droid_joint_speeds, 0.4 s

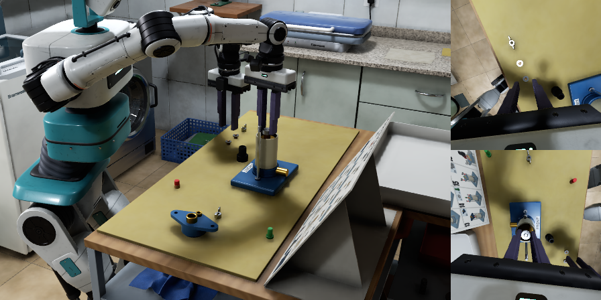R joints 119 3 -125 56 -47 82 161, 562 -56 161, 0 0 -100, -87 50 0, 24. L joints 98 40 -94 108 -84 89 -51, 428 153 79, 0 0 -100, 87 -49 0, 36. Torso joints 320. Base. Camera 636 -1382 713, -13 90 -42, 99 14 1

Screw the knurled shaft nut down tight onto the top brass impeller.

[0.01, 0.01, -0.01, 0.02, 0.01, -0.01, 0.09, 0.69, 0.00, 0.00, 0.00, 0.00, 0.00, 0.00, 0.00, 0.72, 0.000, 0.000, 0.000, 0.000]
